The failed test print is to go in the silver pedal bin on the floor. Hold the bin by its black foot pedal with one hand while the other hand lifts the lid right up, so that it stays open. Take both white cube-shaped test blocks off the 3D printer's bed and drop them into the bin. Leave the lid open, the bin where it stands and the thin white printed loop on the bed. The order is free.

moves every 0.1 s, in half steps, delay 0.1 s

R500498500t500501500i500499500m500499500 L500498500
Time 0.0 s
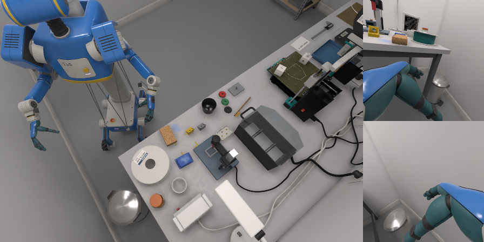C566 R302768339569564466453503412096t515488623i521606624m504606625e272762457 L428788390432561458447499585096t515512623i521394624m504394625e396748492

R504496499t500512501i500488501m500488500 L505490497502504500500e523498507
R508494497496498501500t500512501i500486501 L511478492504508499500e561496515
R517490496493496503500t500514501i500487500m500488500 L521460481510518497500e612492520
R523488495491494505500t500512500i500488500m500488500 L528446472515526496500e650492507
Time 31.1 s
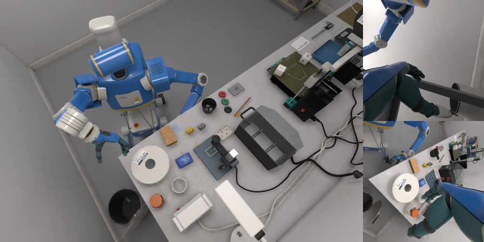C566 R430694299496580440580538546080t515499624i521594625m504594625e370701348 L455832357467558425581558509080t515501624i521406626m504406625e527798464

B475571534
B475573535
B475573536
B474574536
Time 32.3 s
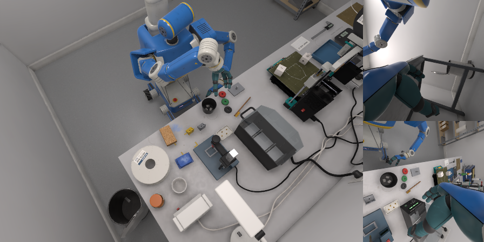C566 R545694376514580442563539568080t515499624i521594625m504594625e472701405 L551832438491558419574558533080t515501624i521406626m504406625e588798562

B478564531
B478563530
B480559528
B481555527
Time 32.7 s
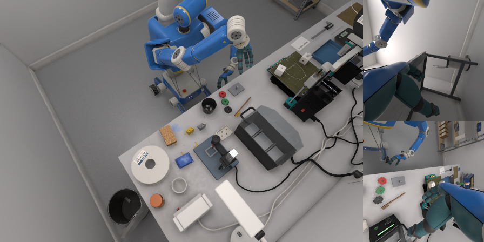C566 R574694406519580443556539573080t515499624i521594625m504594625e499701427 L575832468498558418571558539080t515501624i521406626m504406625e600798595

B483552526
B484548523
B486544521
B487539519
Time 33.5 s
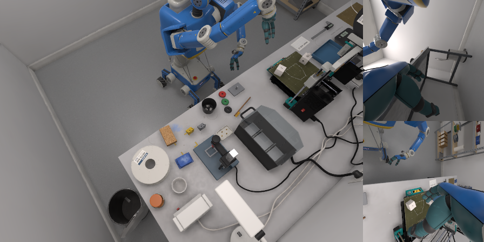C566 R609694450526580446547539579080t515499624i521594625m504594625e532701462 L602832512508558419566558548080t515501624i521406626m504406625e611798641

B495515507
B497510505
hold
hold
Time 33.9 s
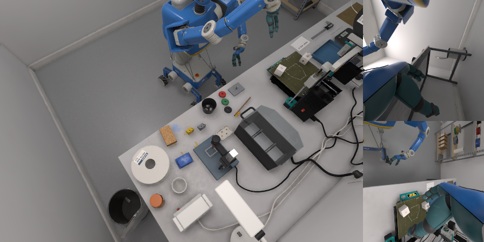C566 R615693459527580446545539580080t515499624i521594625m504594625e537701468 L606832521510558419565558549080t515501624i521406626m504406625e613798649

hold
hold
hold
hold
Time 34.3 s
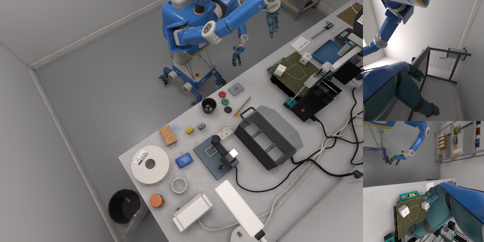C566 R614694458527580447545538581080t515499624i521594625m504594625e537701469 L606832520510558419565558549080t515501624i521406626m504406625e613798649

hold
hold
R500504498500500498500 L509478495503502496500
R503510496503500496500 L522458489505504493500
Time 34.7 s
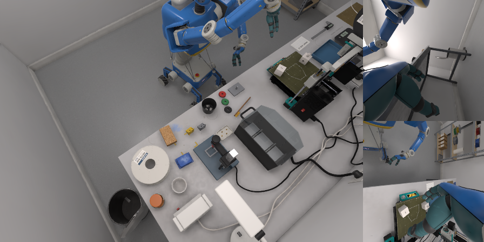C566 R615694459527580447545539581080t515499624i521594625m504594625e538701469 L606832521510558419565558549080t515501624i521406626m504406625e613798650

R507518491503500494500 L539428481510506489500
R510522489503500494500 L548412479512506488500
R512530490503500492500 L554394477512506484500
R512532490505500491500 L553390479512504484500
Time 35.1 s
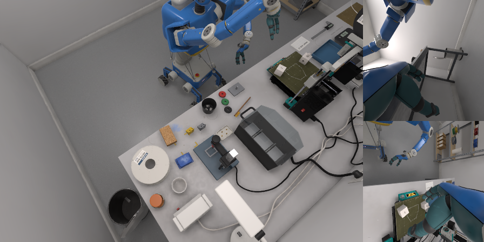C566 R617697457529580448546536581080t515499624i521594625m504594625e537704465 L613821518511561422569552550080t515501624i521406626m504406625e625784646

R514538488506500489500 L553388481513502482500
R516540486506500489500 L551388481511500481500
R518542486506500489500 L549388481510498483500
R518542486506500487500 L551388479510496483500
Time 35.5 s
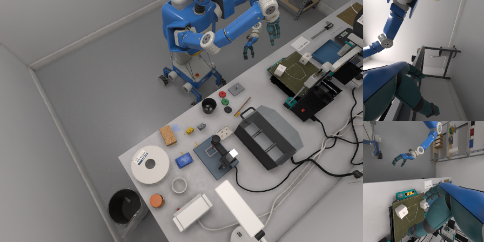C566 R620704455534579450548531582080t515499624i521594625m504594625e535711458 L624801514517566427576539553080t515501624i521406626m504406625e635759641

R518542488506500487500 L552390477510494483500
R518542488508500487500 L554390473510494483500
R518542488508500487500 L555392468510492485500
R518542488506500487500 L558396464510492485500
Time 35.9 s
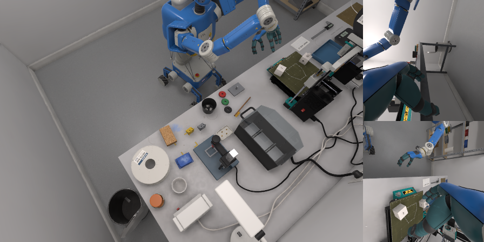C566 R624713453541578453551523583080t515499624i521594625m504594625e534720452 L634780510527569433577526557080t515501624i521406626m504406625e637743636

R518544488506500487500e488540474 L561402458510492487500
R520542489506500487500 L563406453510490487500e534498430
R518544488506500487500 L567412443508490487500e536498418
R518544486506500487500 L570420437508490487500
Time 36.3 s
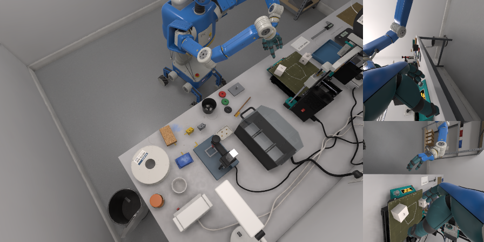C566 R629721451547576456553515584080t515499624i521594625m504594625e531728447 L647762503536571439576516563080t515501624i521406626m504406625e642740626

R518542486506502487500 L572430432508492489500
R518540488506502487500 L571436427507492491500
R516538490506502489500 L574444422507492491500
R514536490506500489500 L574452420505492493500
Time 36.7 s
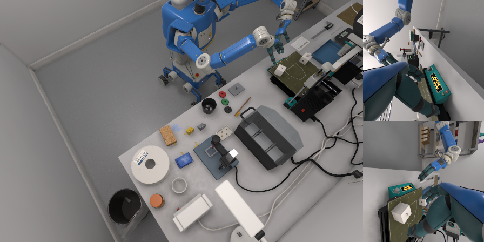C566 R633730449553574459554508584080t515499624i521594625m504594625e530736444 L661748490544571445573507568080t515501624i521406626m504406625e647738608

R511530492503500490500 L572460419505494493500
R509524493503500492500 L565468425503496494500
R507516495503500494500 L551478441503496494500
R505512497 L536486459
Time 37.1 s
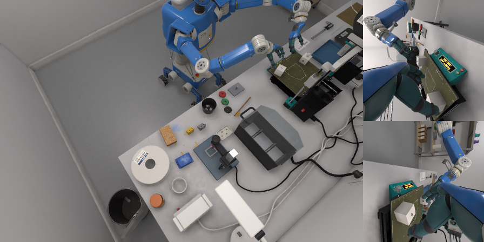C566 R636737447558571460555502583080t515499624i521594625m504594625e528743442 L676740475549572450571501571080t515501624i521406626m504406625e648735586

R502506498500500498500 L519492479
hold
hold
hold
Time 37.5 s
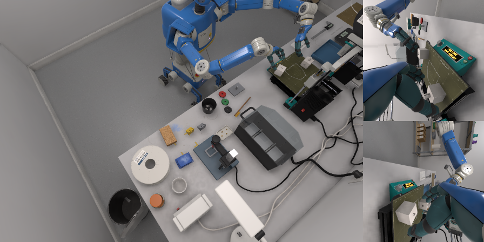C566 R637739446559571461555500583080t515499624i521594625m504594625e528745442 L681739469550572451570500572080t515501624i521406626m504406625e646734577

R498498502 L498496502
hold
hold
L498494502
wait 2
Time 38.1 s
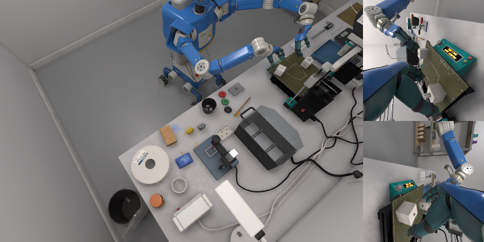C566 R637739446559571461555500583080t515499624i521594625m504594625e528745442 L681739469550571451570500572080t515501624i521406626m504406625e646734578

hold
R504508499500502500500t500504500i500496500m500496500 L505496482502506500500t500496500i500504500m500504500
R511520495500504500500t500507501m500498500 L513498464502512502500t500494500i500503500m500502500
R517530492500506500500t500503500m500497500 L519510450502514502500t500497500i500503500m500503500
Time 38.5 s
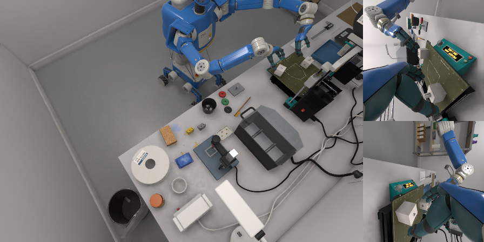C566 R637739446559571461555500583079t515500624i521593625m504593625e528745442 L681738469550571451570500571078t515500624i521407626m504407625e646733576

R518530488500506500500t500507501i500496501m500498500 L521524453502510502500t500493500i500504500m500503500
R518528490500506498500t500499500i500499500 L520532462500506500500t500501500i500501500m500501500
R516526490500506498500 L518538474t500501500
R515526492500506500500 L517540480t500503500
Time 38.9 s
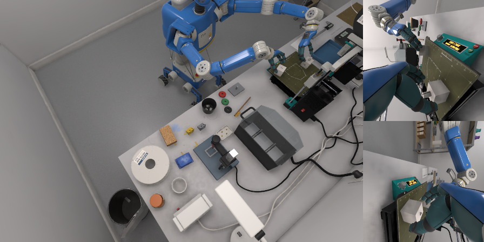C566 R641745444557571459558500581069t515506625i521589626m504590625e530747442 L685742460545573448576500565068t515494624i521411626m504410625e642734562

R515524492500506500500i500501500 L517536482
R509514495 L508520489
L501506496
hold
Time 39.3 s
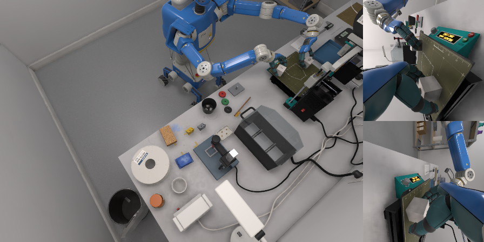C566 R644750443556571457561500579072t515503625i521590625m504590625e531750443 L689750456545573448576500565071t515496624i521410626m504410625e640736556

L497496504
R498498502
hold
hold
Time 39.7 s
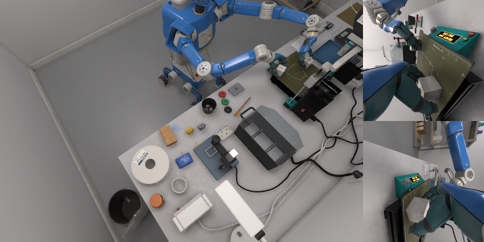C566 R644750443556571457561500579072t515503625i521590625m504590625e531750443 L689750456545572448576500565071t515497624i521410626m504410625e640736556

hold
hold
Rt500504500i500495500m500495500 Lt500495500i500504500m500505500
hold
Ri500495500m500495500 Lt500495500i500504500m500505500
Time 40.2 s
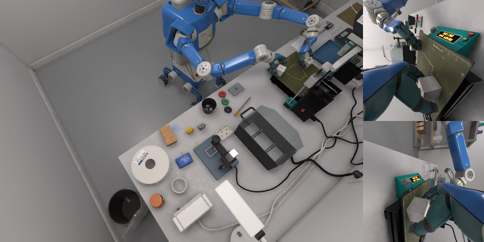C566 R644750443556571457561500579068t515505625i521588625m504588625e531750443 L689750456545572448576500565067t515494624i521412626m504412625e640736556

Rt500503500i500495500m500495500 Lt500495500i500504500m500505500
Rt500503500i500495500m500495500 Lt500496500i500504500m500505500
Rt500504500i500495500m500495500 Lt500496500i500505500m500505500
Ri500495500m500495500 Lt500496500i500505500m500505500
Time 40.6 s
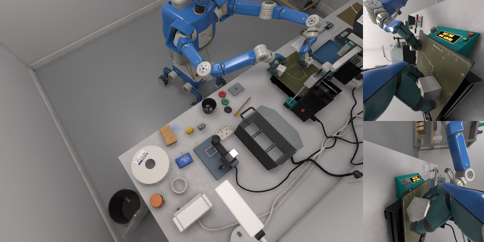C566 R644750443556571457561500579058t515509625i521581625m504581626e531750443 L689750456545572448576500565056t515489624i521417626m505418625e640736556

Rt500504500i500495500m500495500 Lt500496500i500505500m500505500
Rt500504500i500495500m500495500 Lt500496500i500505500m500505500
Rt500504500i500495500m500495500 Lt500496500i500505500m500505500
Rt500504500i500495500m500495500 Lt500496500i500505500m500505500
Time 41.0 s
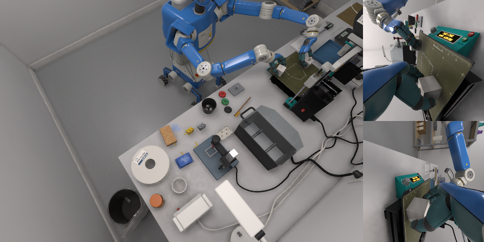C566 R644750443556571457561500579047t515513625i521575625m504575626e531750443 L689750456545572448576500565045t515484624i521423626m505425625e640736556

Rt500504500i500495500m500495500 Lt500496500i500506500m500502500
Rt500500499i500495500m500494500 Lt500501500i500506500m500499500
Rt500505499i500498499m500499499 Li500503500
Rt501513498i500495498m500498498 Lt500492499i500504499m500503499
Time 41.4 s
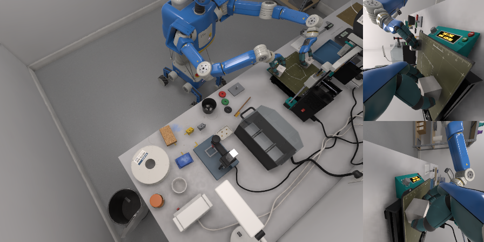C566 R644750443556571457561500579042t515513624i521570626m504570626e531750443 L689750456545572448576500565042t515484625i521429626m505426626e640736556

Rt501521497i500491498m500496498 Lt501483497i500507498m500506498
Ri500489498m500494498 Lt502478496i500510497m500507498
Rt501519497i499487498m500493499 Lt501484497i500509498m500506499
R495486503i499487497m500492498 L493486505t501484497
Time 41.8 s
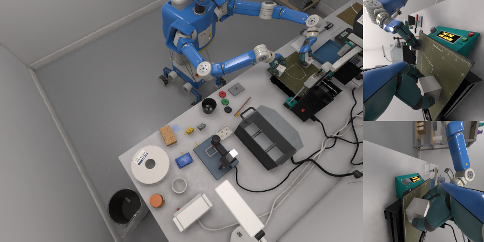C566 R644750443556571457561500579040t515517624i521571625m504572625e531750443 L689750456545572448576500565038t515481624i521430625m505427625e640736556

R489466506 L488464510i499509498
R481446518i500488497m500493498 L481444521t501483497
R471436532e494466499 L469434536502502500500
R464446553e486470496 L454444552504506501500
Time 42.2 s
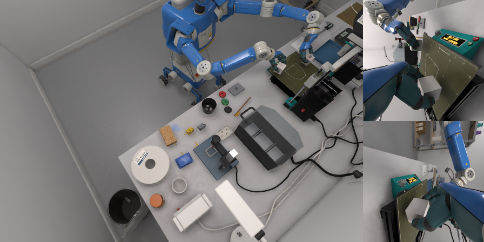C566 R642744444556571457561500579039t515516624i521571625m504571625e531747443 L686743458545572448576500565038t515482624i521430625m504427625e640734558

R456470579498502502500e475482490 L439464572504510503500t501482496
R450492596e473494488 L427484586506514503500i500510497m500507498
R447504603500500500500 L422498594505514505500
R445514601504496499500 L418506591503514505500
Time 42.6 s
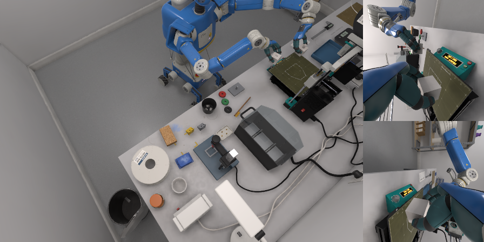C566 R634739459555570455562501578039t515516624i521571625m504571625e527743441 L675737472541574447580499560038t515481624i521430625m504427625e645733574

R444520597508494499500 L418512589501514506500
R444532593510492499500 L421520588499514508500
R445544587514490500500 L423530588499512510500
R447560575518488499500 L424542582497510510500
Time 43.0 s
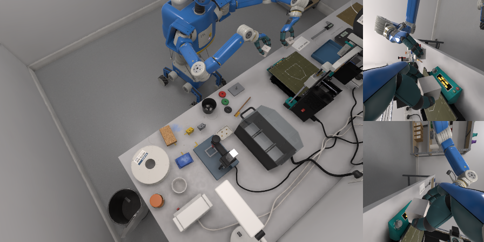C566 R624744478558572461559497581039t515516624i521571625m504571625e522746439 L660741489534576444585502553038t515481624i521430625m504427625e648736595

R447576561522486499500 L424552578495508509500
R451588544524486499500 L429564573492506511500
R456596528527488498500 L434574567490504513500
R462604515527490498500 L439584560488502512500
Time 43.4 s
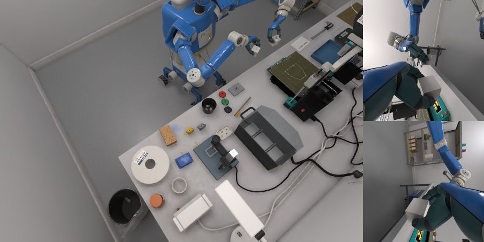C566 R614760490561576477552484584039t515516624i521571625m504571625e516758437 L646751504527575440586509549038t515481624i521430625m504427625e646740616

R465608503525494497500e429588502 L442590550486500512500
R469610493522496499500 L445596545486498512500
R467610489520500499500 L450602539486496512500
R470608486517504496500 L455604532486494512500
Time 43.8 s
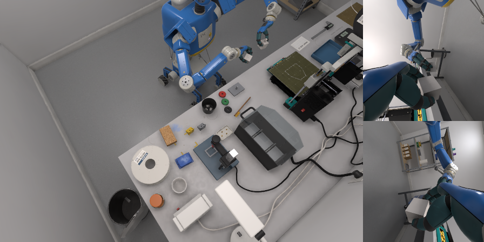C566 R608781491563577491548470582039t515516624i521570625m504571625e502775437 L635769513521571433585520549038t515481624i521430625m504427625e638742634

R470608484515508496500 L458608526488492512500
R468610483513512496500 L458612522488490512500
R466610483509514495500 L461612519488490510500
R466608487505518495500 L461612517491488509500
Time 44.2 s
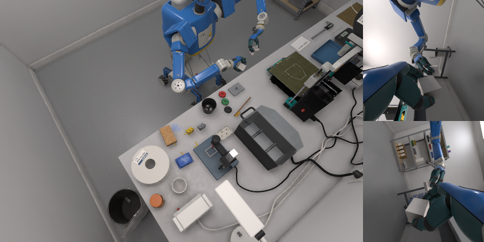C566 R602802488564576495552461576039t515516624i521570625m504571625e487789441 L627790518520567428580531551038t515481624i521430625m504427625e633746642

R466608487503522494500 L462612515493488509500
R461606490501526494500 L462612513493486507500
R459606492499530494500e424594594 L462610509495486507500
R458602496495534493500 L460610508497484508500
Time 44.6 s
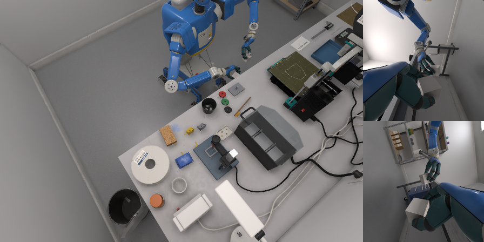C566 R596823485566574487561457566039t515516624i521570625m504571625e473802451 L620812520522564426573539556038t515481624i521430625m504427625e631763646

R458600498493538491500 L459610506499484506500
R460590500491536491500 L459608506499484506500
R461576504491532493500 L459600506501484504500
R471556506491526495500 L465584505501486504500
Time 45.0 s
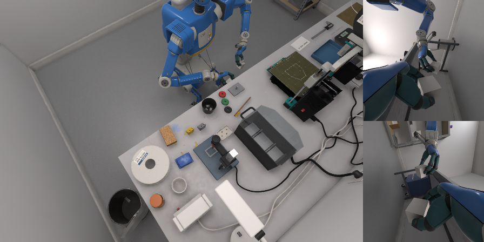C566 R588842484565569469572456553039t515516624i521570625m504571625e459820476 L613834521527564428565543563038t515481624i521430625m504427625e624783647

R479538503492520497500 L473562504504490503500
R488522502494512499500 L484536502502494500500
R494508501498506500500 L492516501
hold
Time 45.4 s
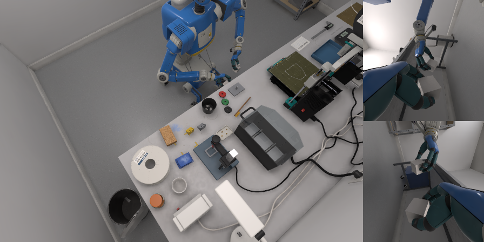C566 R584849485562567459578457546039t515516624i521570625m504571625e454827494 L608845522531565431560543567038t515481624i521430625m504427625e617795648

hold
hold
Li499509499
hold
R500496500 L500496498
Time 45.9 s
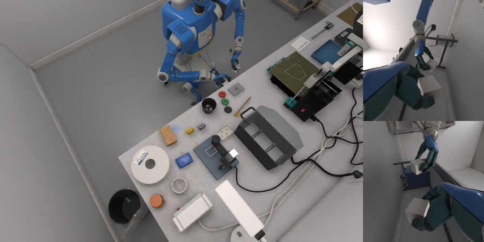C566 R584849485562567458578456545039t515516624i521570625m504571625e454827496 L608845522531566431560543567038t515481624i521430625m504427625e617795648

hold
R500496500
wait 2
B500499500
B501496498
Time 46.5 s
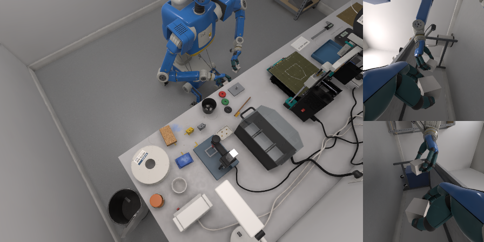C566 R584849485562567458578456545039t515516624i521570625m504571625e454827496 L608845522531566431561543567037t515481624i520430625m504427625e617795647

B502490496
R498498498500500498500 B504485494
B505479492
B506474490
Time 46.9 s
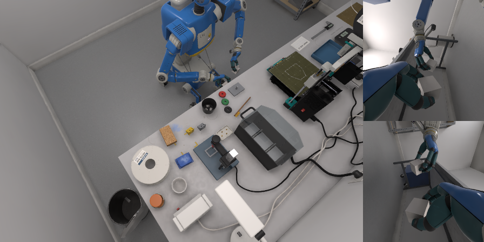C566 R582849481561567458578456545039t515516624i521570625m504571625e452827493 L606845518530565430561543567037t515481624i520430625m504427625e616795643

B507469488
B508465486
B510460484
B511456482
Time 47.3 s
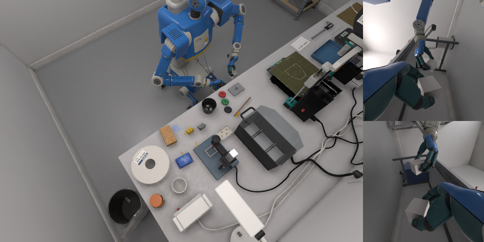C566 R573849468560566456579456542039t515516624i521570625m504571625e443827485 L598845504528565430563543564037t515481624i520430625m504427625e612795629

B511452480
B512447478
B513443477
Lt500482497 B513440476
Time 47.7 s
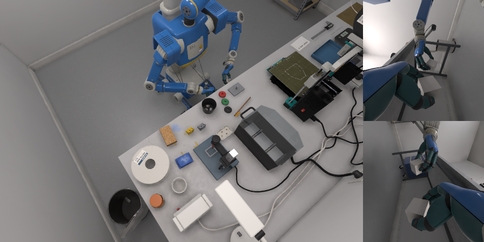C566 R557849448558566452582456537039t515516624i521570625m504571625e428827472 L584845483524565428567543561037t515481624i520430625m504427625e605795607

B514436475
B515434474
B515431472
B515429471
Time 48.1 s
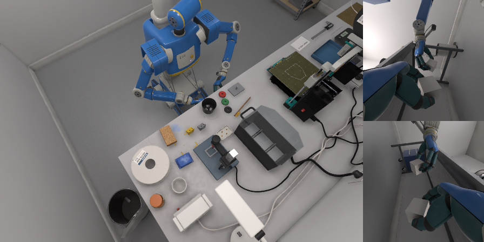C566 R534849423554566449584456532039t515516624i521570625m504571625e407827456 L564845456519565427571543556038t515481624i520430625m504427625e594795578

B516427471
B517425470
B517423469
B517423469
